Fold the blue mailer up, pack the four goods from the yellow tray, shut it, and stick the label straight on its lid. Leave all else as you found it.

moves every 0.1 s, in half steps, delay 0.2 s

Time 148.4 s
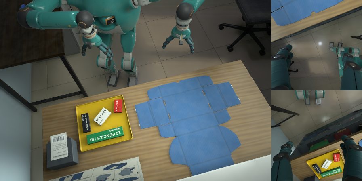C561 R438709416499600500598501482126t500425646i512574647m488574647e367661435 L544715425500600500402500518126t500575645i512426647m488426647e580669491

hold
R500496500 L500496500
R500484500e502506497 L500486500e504508495
R500468500e505504496 L500472500e506506492
R502458501499500502500e507492498 L500458500499500502500e504498491
R500454503e507484500 L500454500e504488491
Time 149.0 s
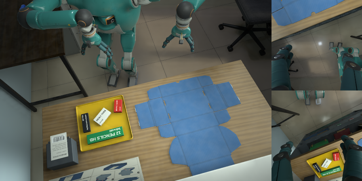C561 R438706416499600500598501482126t500425646i512574647m488574647e368662435 L544713425500600500402500518126t500575645i512426647m488426647e580670490

R499452502e506474505 L500454500498500499500e503476492
R500450500498500499500e504466508 L498452499e501466496
R500462500e504470508 L499462502500500500500e501466498
R500462500e505468509 L499460502e502464501
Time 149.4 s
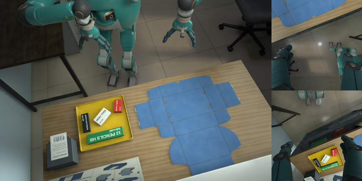C561 R438695416499600499598501482126t500425646i512574647m488574647e369658435 L544702425500600498402500518126t500575645i512426647m488426647e581667488

R502456501e506460512 L500456500499500502500e500458503
R500460500499500502500e506462512 L500460500e500458503
R500464500e505468514 L500466500e500460503
R500462503e505466516 L500462500e500456503
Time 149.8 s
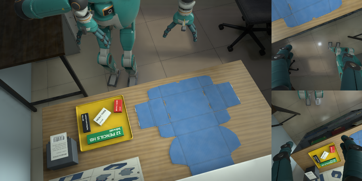C561 R438686416499600498598500482126t500425646i512574647m488574647e370650437 L544693426499600498402500517126t500575645i512426647m488426647e581659488

R502458501e507460520 L497458500e500448507
R500464500e506464522 L497464500e498444509
R500468500e507470523 L500468500e498442509
R498472499e511476526 L498470499500502500500e496436509
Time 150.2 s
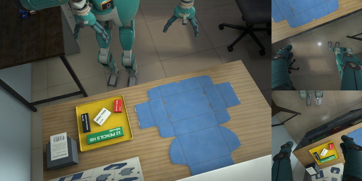C561 R438676416499600498598501482126t500425646i512574647m488574647e372640442 L544683426500600498401500517126t500575645i512426647m488426647e581645489

R500484497501500498500e512482530 L498480499503502500500e493420512
R500500497504500498500e511498521 L500496497e491434508
R500510497e507510508 L500504497503500500500e494470501
Re502514497 L500508500
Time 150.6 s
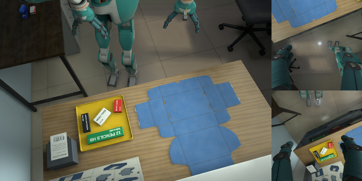C561 R438671416499600498598500482126t500425646i512574647m488574647e374636447 L544678425500600499402500518126t500575645i512426647m488426647e580634491

hold
L500496500
R499494502
B500501501
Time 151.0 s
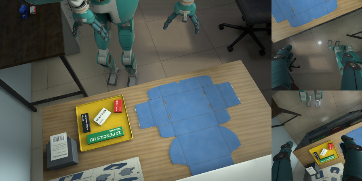C561 R438673415500600500598500482126t500425646i512574647m488574647e375638448 L544680425500600500402500518126t500575645i512426647m488426647e579630491

B500504503
B501508506
B502512509
B502516512
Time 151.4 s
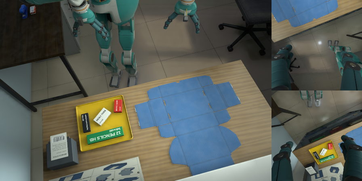C561 R439673415500600500599500483126t500425646i512574647m488574647e376638447 L545680426500600500402500517126t500575645i512426647m488426647e580630492

B503520515
B503524518
B503527520
B503530522
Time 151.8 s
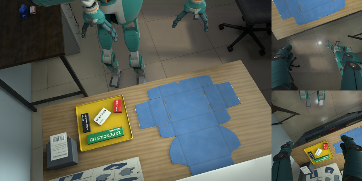C561 R451673413500600500599500487126t500425646i512574647m488574647e385638443 L556680428500600500401500513126t500575645i512426647m488426647e587630494

B504532524
B504534526
B504536527
B504537528
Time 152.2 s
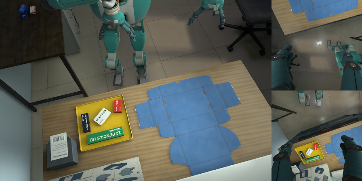C561 R472673410500600500600500494126t500425646i512574647m488574647e403638436 L576680432500600500400500506126t500575645i512426647m488426647e602630501

B504537528
B504538528
B504537528
B504536527
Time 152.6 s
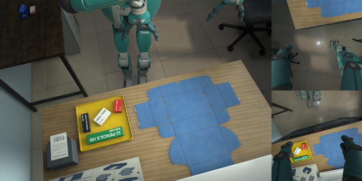C561 R498673408500600500600500502126t500425646i512574647m488574647e427638428 L600680439500600500400500498126t500575645i512426647m488426647e619630510

B504535527
B504534525
B504531523
B503528521
